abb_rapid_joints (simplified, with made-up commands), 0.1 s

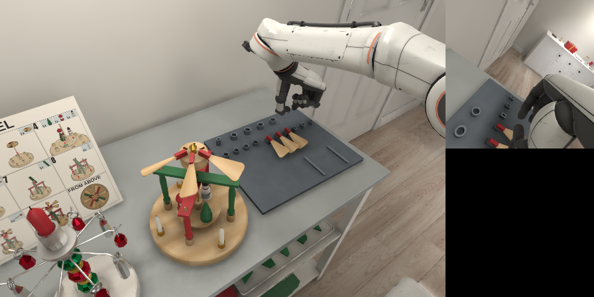R joints 3 27 79 -65 91 71, 677 -160 126, -1 0 -100, -2 -100 0, 2, tips 24 49 155, 26 84 157, 9 61 105, -14 57 94, -30 55 84. Torso joints 395. Base. Camera 188 417 644, 61 -40 -68, -55 -84 1
MoveAbsJ [2.7,26.7,79.2,-65.1,91.5,71.1], v10, fine, tool0;
g_MoveTo 2.2;
Set_thumb [24.1,49.3,155.0];
Set_index [25.6,84.1,156.9];
Set_middle [9.0,61.5,105.3];
Set_ring [-14.0,56.9,93.6];
Set_little [-30.3,55.4,84.2];
Set_torso [394.6];
Set_base [0.0,0.0,0.0];

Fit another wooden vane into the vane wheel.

MoveAbsJ [3.7,29.3,81.6,-64.2,85.8,76.6], v300, fine, tool0;
Set_thumb [24.5,49.2,155.1];
Set_index [25.6,83.8,156.8];
Set_middle [9.0,61.7,105.2];
Set_ring [-14.0,56.9,93.5];
Set_little [-30.0,55.3,84.1];
